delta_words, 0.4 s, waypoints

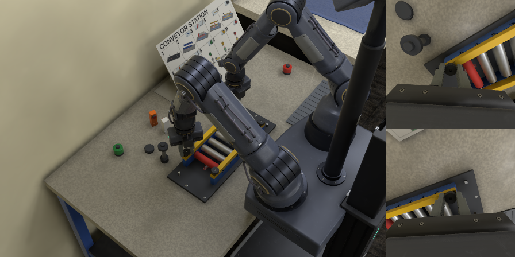R 105 1361 1228, 0 100 0, 82 0 57, 24. L -67 1362 1020, 0 100 0, 97 0 25, 24. Base. Camera 1447, -3 77 64, 100 3 0

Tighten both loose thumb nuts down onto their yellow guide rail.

R down 1 near 1 tipnear 1 cw 52 close 8 L right 1 cw 52 close 8 B500500500
